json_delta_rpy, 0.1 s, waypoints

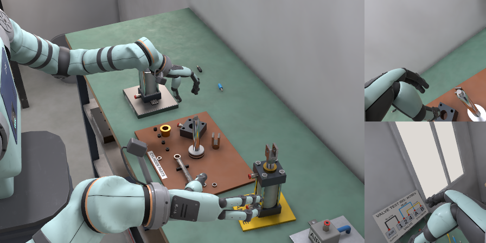R 411 -419 490, 72 57 -39, 63 -77 4, 81, tips 13 -10 103, 18 89 104, 3 90 105. L 511 233 204, 15 -8 -99, -94 -32 -12, 42, tips 13 -12 104, 18 -67 105, 3 -66 105. Base. Camera 219 -938 1066, 18 76 -62, 97 -25 -3

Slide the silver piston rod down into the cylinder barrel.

{"right": {"position": {"x": -0.3, "y": 0.2, "z": 0.3}, "rotation": {"roll": -0.1, "pitch": -0.1, "yaw": 0.0}}, "left": {"position": {"x": 9.5, "y": -37.1, "z": -0.6}, "rotation": {"roll": 3.3, "pitch": 5.9, "yaw": -10.0}, "thumb": {"thumb_x": 0.0, "thumb_y": 0.7, "thumb_z": 0.2}, "index": {"index_x": 0.0, "index_y": -0.2, "index_z": 0.0}, "middle": {"middle_x": 0.0, "middle_y": -0.2, "middle_z": 0.0}}, "base": {"forward": -0.4, "left": 0.0, "turn_left": 0.0}}
